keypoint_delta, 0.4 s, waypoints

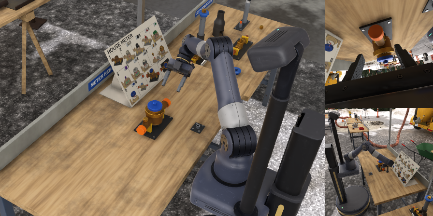R 112 1188 1570, -37 66 -65, 88 1 -48, 68. Base. Camera 1314, 4 64 76, 100 -6 0

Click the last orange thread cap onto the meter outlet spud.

R500460500496514517517514506 B500500500
